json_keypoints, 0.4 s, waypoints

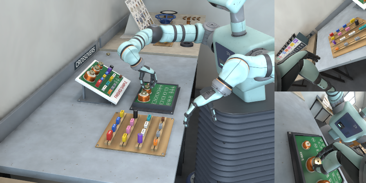R 499 -39 907, 0 0 -100, -100 -5 0, 17, tips 12 22 105, 18 53 106, 3 52 105. L 475 470 994, 0 0 -100, -100 1 0, 81, tips 13 10 103, 18 -89 104, 3 -90 105. Base. Camera 932 1358 1538, -24 -88 -41, -97 26 1
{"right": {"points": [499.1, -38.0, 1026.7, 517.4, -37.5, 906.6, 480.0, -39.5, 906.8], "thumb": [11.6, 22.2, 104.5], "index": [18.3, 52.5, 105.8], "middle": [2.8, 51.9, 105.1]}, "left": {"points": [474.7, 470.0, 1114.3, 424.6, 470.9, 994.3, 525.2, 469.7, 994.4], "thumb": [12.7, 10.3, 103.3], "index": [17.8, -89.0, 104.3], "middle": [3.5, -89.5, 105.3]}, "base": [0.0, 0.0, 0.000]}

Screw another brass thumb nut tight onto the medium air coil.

{"right": {"points": [498.8, -37.8, 1026.3, 510.5, -37.7, 906.3, 487.0, -38.5, 906.3], "thumb": [12.6, 24.2, 104.0], "index": [18.1, 51.1, 105.4], "middle": [2.8, 51.3, 104.6]}, "left": {"points": [474.7, 470.3, 1114.1, 424.6, 471.2, 994.0, 525.2, 470.1, 994.2]}, "base": [0.0, -0.3, 0.000]}
